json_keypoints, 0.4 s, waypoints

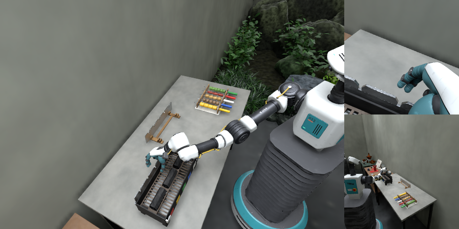R 762 -346 142, 32 16 -93, 50 -87 2, 62, tips 15 8 124, 23 85 126, 6 85 125, -10 40 66, -21 39 60. Base. Camera 925 181 1030, -35 -63 -69, -84 53 -6
{"arm": {"points": [723.9, -365.2, 254.0, 741.6, -310.6, 141.0, 782.6, -381.6, 142.8], "thumb": [15.0, 8.1, 123.9], "index": [23.3, 85.1, 125.8], "middle": [6.2, 85.1, 125.2], "ring": [-9.9, 40.3, 66.0], "little": [-21.1, 38.9, 59.9]}, "base": [0.0, 0.0, 0.000]}

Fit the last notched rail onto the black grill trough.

{"arm": {"points": [722.2, -350.6, 294.6, 738.5, -296.9, 180.9, 779.5, -367.8, 182.9], "thumb": [15.1, 8.2, 123.9], "index": [23.2, 85.3, 125.8], "middle": [6.1, 85.7, 125.2], "ring": [-9.8, 40.1, 66.5], "little": [-20.7, 38.6, 59.4]}, "base": [-0.4, -0.3, -0.001]}
